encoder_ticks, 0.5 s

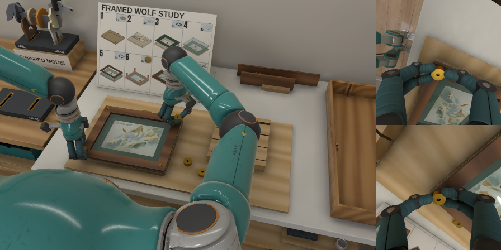R joints 91 26 -55 62 69 -96 -91, 588 -47 841, -1 -1 -100, -78 63 0, 16, tips 0 -18 129, 12 13 130, -12 17 131. L joints 127 67 -124 124 -86 51 95, 397 201 841, -1 1 -100, 94 35 0, 16, tips 0 18 129, 12 -13 129, -12 -17 131. Torso joints 434. Base. Camera -155 -275 1636, 66 18 -73, 24 -97 -2
3082,2344,1418,2748,2836,955,1013,16,0,-18,129,12,13,130,-12,17,131,3489,2805,634,3460,1066,2633,3129,16,0,18,129,12,-13,129,-12,-17,131,434,0,0,2048

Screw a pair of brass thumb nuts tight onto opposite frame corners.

3060,2324,1476,2749,2779,922,1728,1,0,-12,126,12,10,128,-12,9,128,3475,2808,655,3458,1057,2645,2402,1,0,12,126,12,-11,128,-12,-9,128,433,0,0,2048
